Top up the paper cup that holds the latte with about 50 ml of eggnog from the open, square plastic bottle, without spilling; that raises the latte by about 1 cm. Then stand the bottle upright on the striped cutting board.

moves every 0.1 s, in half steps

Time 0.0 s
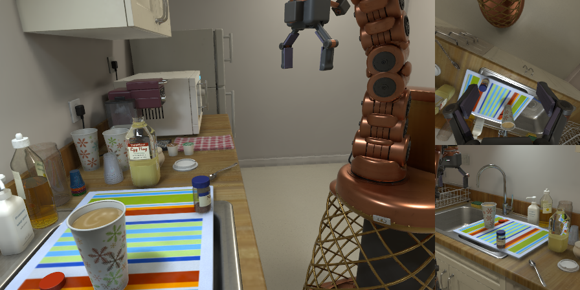C519 R545512404500600500548500413096e587454442

hold
R497502503499506503500
R490504509499514504500
R481508519497528509500
R470514529494542515500
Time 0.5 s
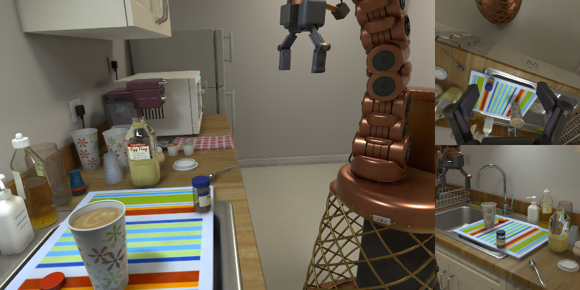C519 R542513406495600499535501406096e589454444

R461518540489554518500
R452524545486562521500
R447526549484568522500
R447528551482570523500
R445530550478568522500
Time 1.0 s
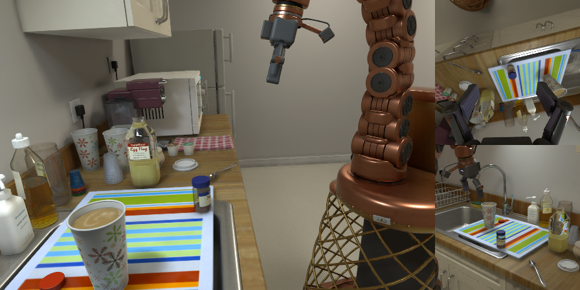C519 R529520419475597495478489403096e594454453

R443530552474566523500
R442530553471566522500
R443528552471566522500
R443532550469564521500
R443532550465564522500
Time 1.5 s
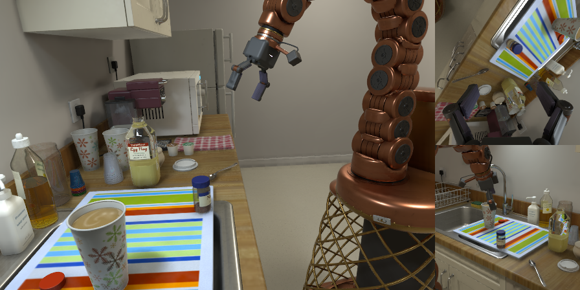C519 R514529432453588491434458438096e598458457

R441532551461562521500
R441530551459560522500
R443530550458558520500
R444530548456556521500
R442532548454556521500
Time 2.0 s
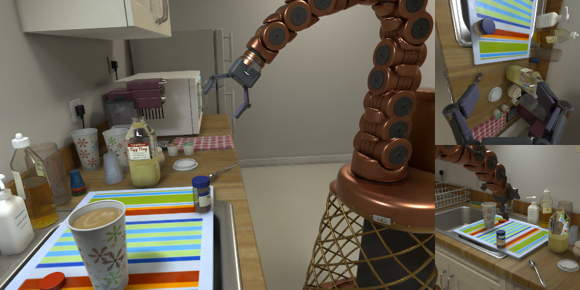C519 R498537445434575490425434499096e594463458

R442530548450554521500
R444532548448550521500
R442532548448548521500
R442532547446548520500
R443534544444546521500
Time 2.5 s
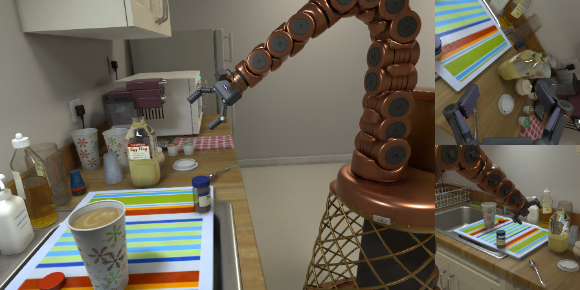C519 R483545457419557491450438561096e583472467

R444532542442542523500
R447530538442538523500e446564587
R452530533444536521500e449568576
R454528521446530520500e454574570
R458528518449526519500e458584571
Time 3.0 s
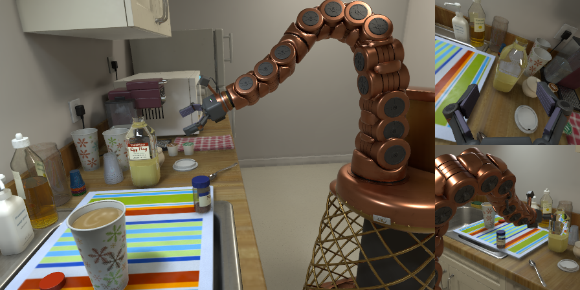C519 R470553465408538495483473595096e570488487

R464524512453524518500
R471518507461520515500
R478516503472512511500
R486510502482508508500
hold
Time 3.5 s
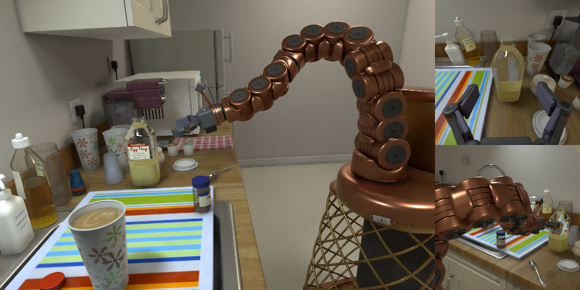C519 R464557467404528498498500600096e564506499

hold
hold
hold
R487506500
R473514501
R454524500
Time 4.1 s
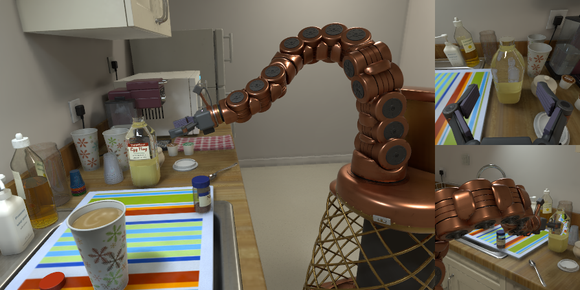C519 R461558467404528498498500600096e561508499

R442532498500502500500
R432538499
R430536500e443532474
R435530500
R444522495
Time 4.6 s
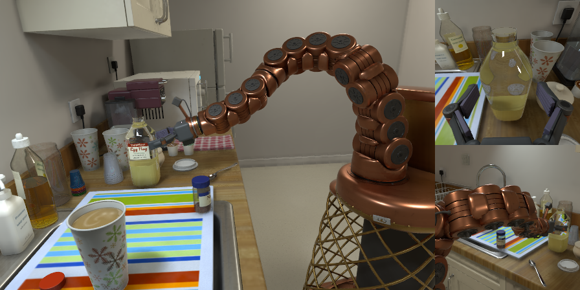C519 R444567467404528499499500600096e548516493

R451510497e457502466
R455508498
R463504497
R476500497
R487500500
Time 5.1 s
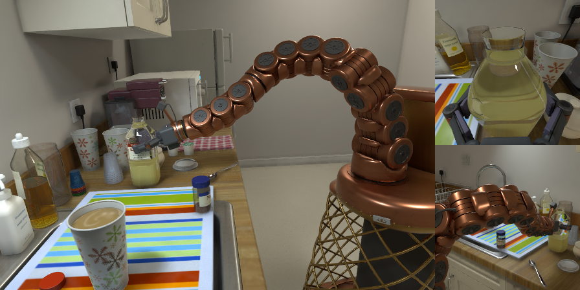C519 R433569467404528499499500600096e540518486

hold
hold
R499500498500500500486
hold
hold
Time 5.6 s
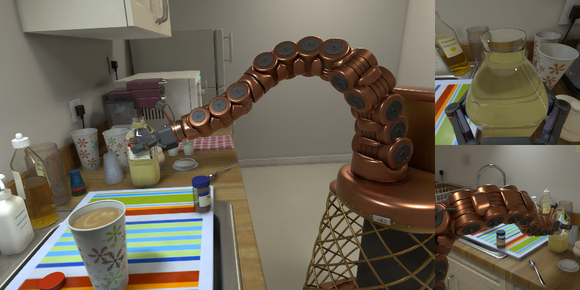C519 R432569467404528499499500600090e539518486

hold
hold
hold
hold
R500500500
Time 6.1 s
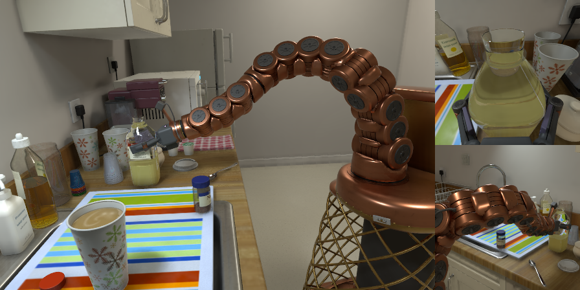C519 R432569467404528499499500600083e539518486

R500496500
R500486500
R500472500
R501456502
R503448501
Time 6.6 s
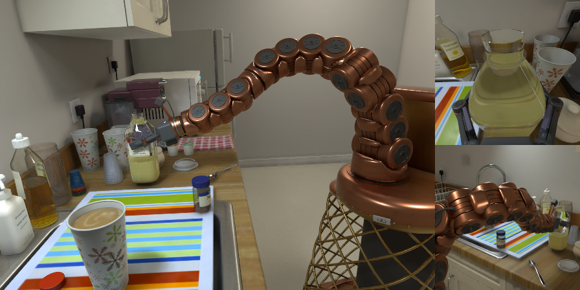C519 R432564467404528499499500600083e540514486

R502450499
R500460500
R499478498
hold
hold
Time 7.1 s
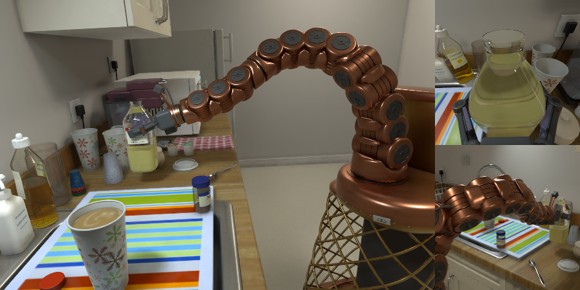C519 R432556467404528499499500600083e542508485

hold
R503488491504500501500
R503478478513500500500e495466460
R505468452523500499500e493450427
R507470430532500500500e495448394
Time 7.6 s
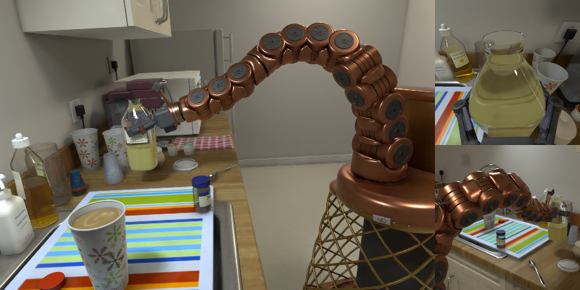C519 R433553462404528502499491600083e541503477

R509474413536500501500e497456370
R512482408538500500500e503470362
R512488403536500501500e509486360
R512492403536500501500
R511492404538500500500
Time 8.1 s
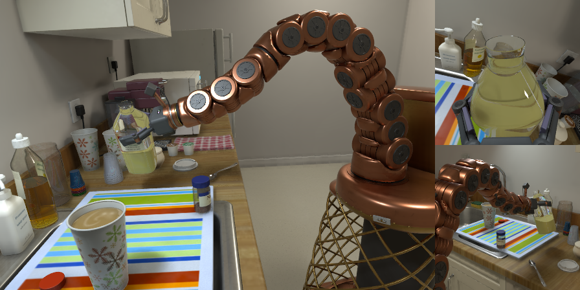C519 R436549437404525510499458591083e543496442

R509492406539500502500
R510496408539500502500
R511498412538500500500
R511496412538500500500
R511494410538498500500
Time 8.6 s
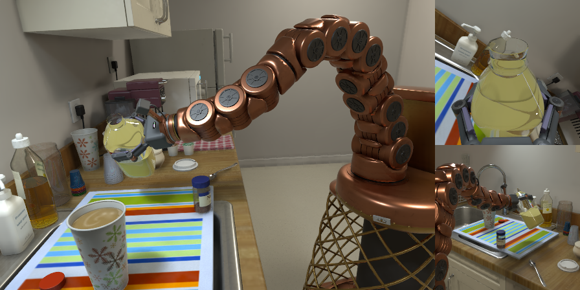C519 R438548413404520518499430571084e546502417

R512498408538498500500
R511502406540498500500
R509500406540500501500
R509500413539500502500
R510506427536498501500
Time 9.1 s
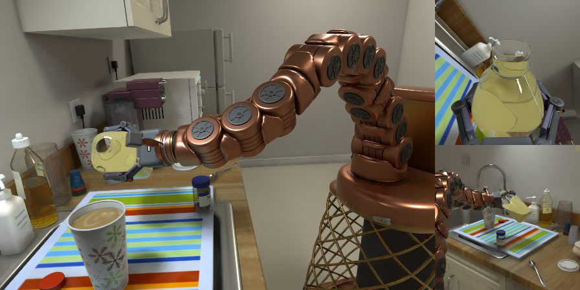C519 R441549389404512524499410543084e547511398

R508502441534498501500
R504504461530498501500
R502506474523498501500
R501500489517498501500
R502500493513500500500
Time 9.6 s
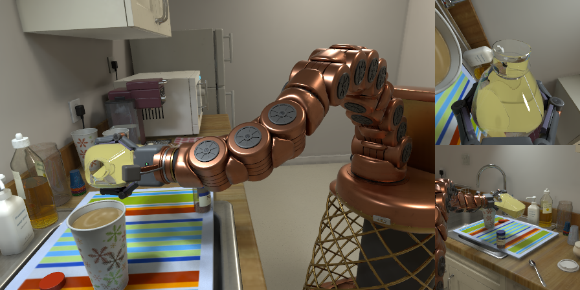C519 R442550379403506525499402521084e548517390

hold
hold
hold
hold
hold
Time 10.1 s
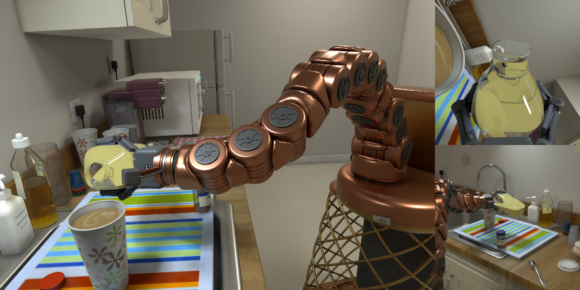C519 R442551379403506525499402520084e548518389

hold
R501496502
hold
hold
hold
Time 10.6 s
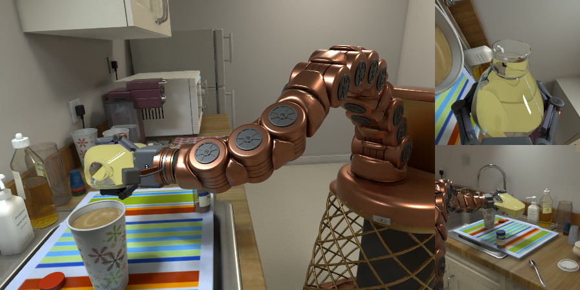C519 R442550379403506525499402520084e548518390

R499498498506500500500
R501496496509500501500
R501494491513500500500
R503494491515500499500
R503496491513500500500
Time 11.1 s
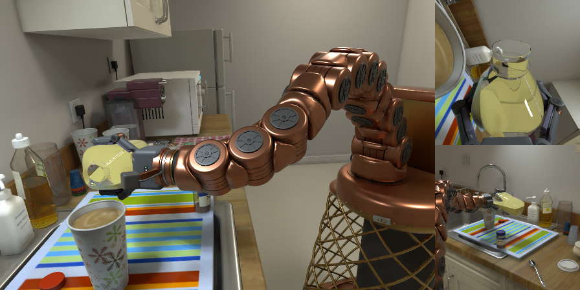C519 R442550377403504526500401513084e548519388

hold
hold
hold
R500498500510500499500
R501496497516500499500
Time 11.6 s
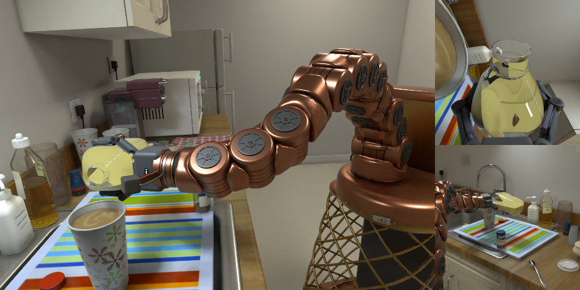C519 R442550376403503526500401510084e548520388

R501496497519500500500
R501498497519500500500
R500498500517500501500
R500498500515500501500
R500498500513500500500
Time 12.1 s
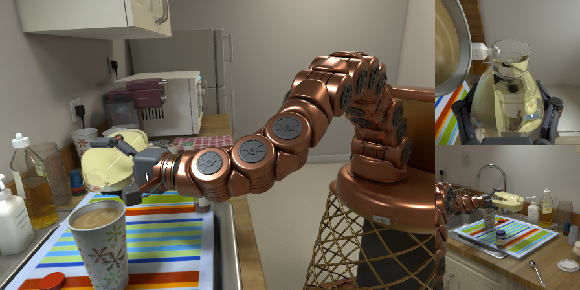C519 R442549376403498526500400494084e548522387

R499500498508500499500
hold
R500498500
hold
hold
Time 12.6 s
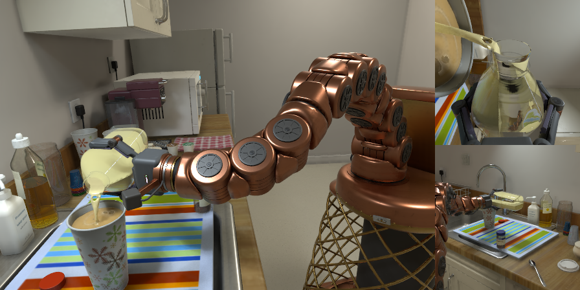C519 R442549376403498526500400491084e548522387

hold
hold
hold
hold
hold
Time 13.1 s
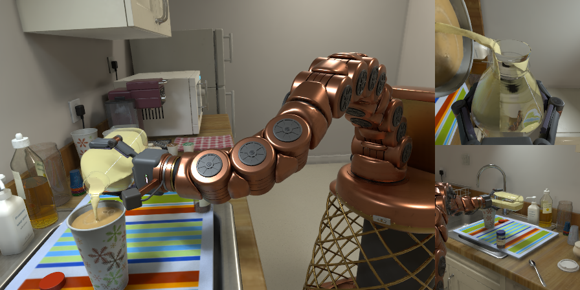C519 R442550376403498526500400491084e548522387

hold
hold
hold
hold
hold
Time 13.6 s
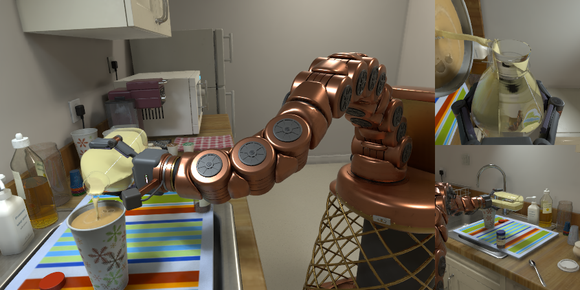C519 R442550376403498526500400492084e548522387

hold
hold
hold
hold
hold
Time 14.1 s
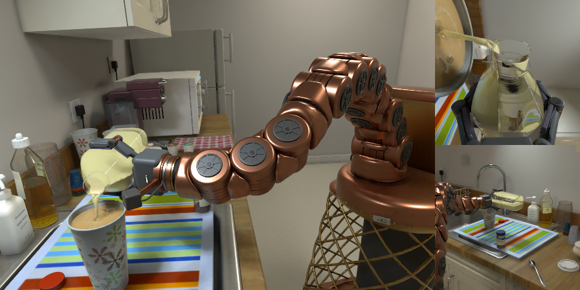C519 R442550376403498526500400491084e548522387

hold
hold
hold
hold
hold
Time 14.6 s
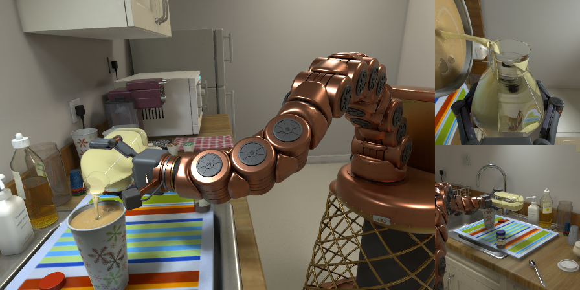C519 R442550376403498526500400491084e548522387

hold
hold
hold
hold
hold
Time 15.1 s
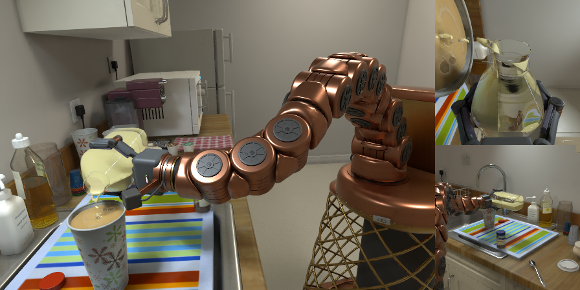C519 R442550376403498526500400491084e548522387

hold
hold
hold
hold
hold
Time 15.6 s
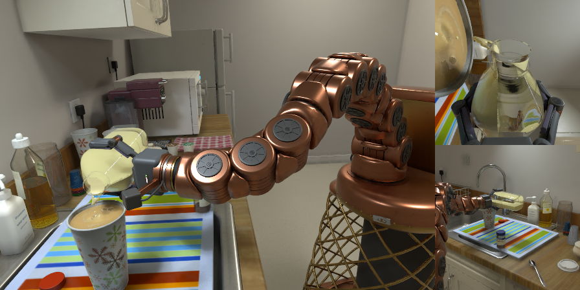C519 R442549376403498526500400491084e548522387

hold
hold
R501500502492500501500
R501502504481500500500
R500504506472500499500
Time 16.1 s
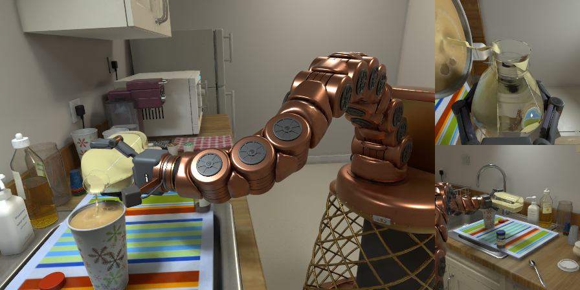C519 R442550376403499526500400499084e548521387

R501504510468500498500
R501502515466500499500
R504498518466500499500
R503496522464500499500
R504494526465500501500
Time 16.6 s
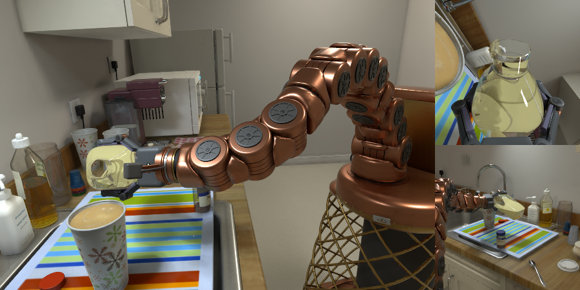C519 R443551380403509524499405532084e548516391

R504496532466502500500
R505498534468502498500
R504500532466502499500
R504498526466502499500
R502498520466502500500e503482516
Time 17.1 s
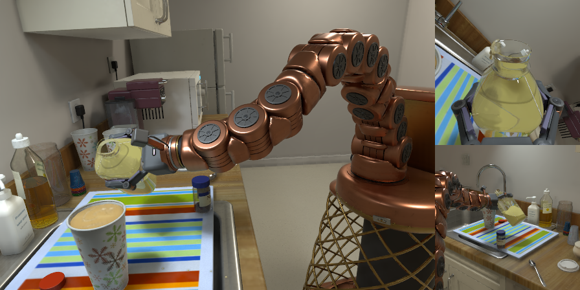C519 R444551388404517521499422562084e549509399

R501500516466502500500e505486515
R500504513466502500500e502488518
R500502506466502499500e497488518
R495494504466502500500e494486521
R494488502466502500500e491484524
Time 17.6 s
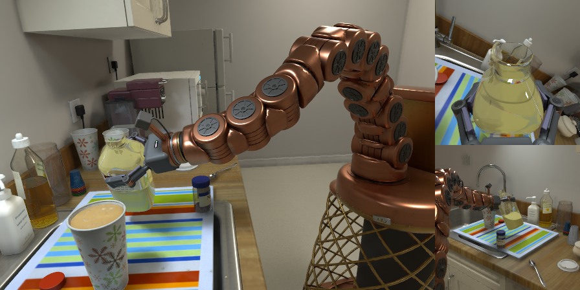C519 R444553390404524516501447585084e550506402

R495492497466502500500e490486522
R495488497467502502500e490486522
R494490500465502503500e490488522
R494492502465502501500e492488521
R494496502469502502500e492492520
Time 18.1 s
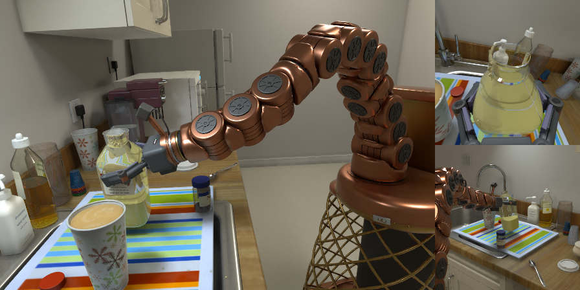C519 R442555390404527509503478598083e549505405

R494502502473500502500e491500518
R496508501484500503500e489504512
R498508501e490504509
R499510498500500500500e492506501
hold
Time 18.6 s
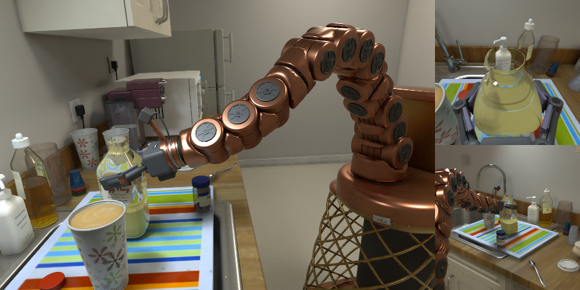C519 R441559390404527506503491600083e547507406

R501498502500500500500
hold
hold
R502498499
hold
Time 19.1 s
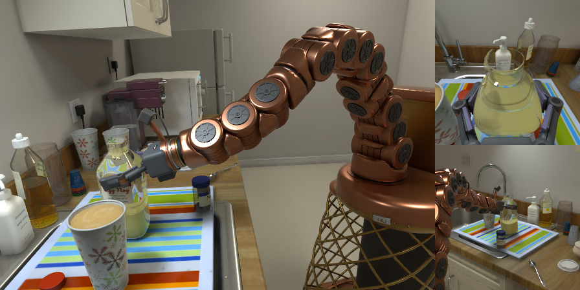C519 R441559390404527506503491600083e547507406

R502498499495500497500
R500500500492500496500
R500502500491500497500
R500504500491500497500
R501504502494500496500
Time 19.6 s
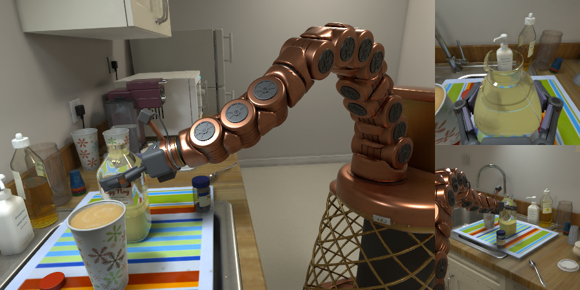C519 R441560390405530504503497600083e547506408

R501504502497500497513
hold
R502504499
hold
hold
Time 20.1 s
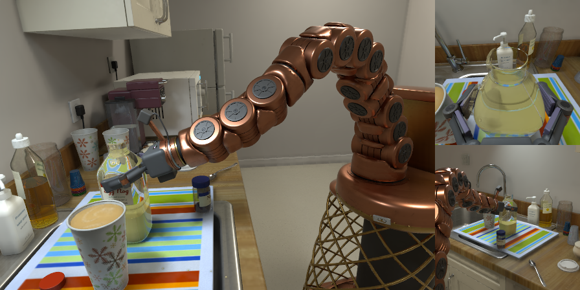C519 R442560390405531503503499600096e546506408

hold
hold
hold
R511498501
R521496499
